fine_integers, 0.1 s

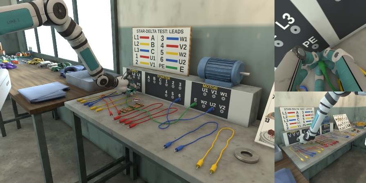R 771 412 42, 88 25 -41, -39 -13 -91, 8, tips 0 -9 141, 10 -3 145, 10 9 143, -10 10 143, -10 -3 145. Camera 290 -667 403, 40 86 -31, 91 -42 -1
77071,41168,4159,-16889,12437,-8249,783,0,-863,14114,977,-333,14539,978,928,14344,-960,968,14334,-1005,-277,14505

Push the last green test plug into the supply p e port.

77206,41320,4258,-16890,12440,-8250,700,0,424,13217,-2123,967,11639,-1364,-932,12141,925,-1186,12171,2191,433,11806
